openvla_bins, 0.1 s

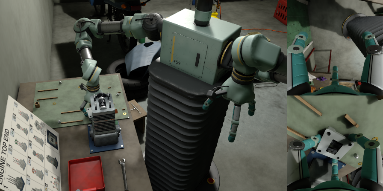R -240 85 1390, -3 77 63, 94 -18 27, 79, tips 0 -46 146, 42 23 146, -43 24 146. L 264 70 851, -3 77 63, -78 -42 47, 142, tips 0 82 147, 71 -41 147, -71 -41 147. Base. Camera 971, 3 -77 -63

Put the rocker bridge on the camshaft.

128 123 124 128 128 128 115 128 128 128 128 128 128 128 128 128 128 128 128 128 128 128 255 128 128 128 128 128 128 128 128 128 128 128 128
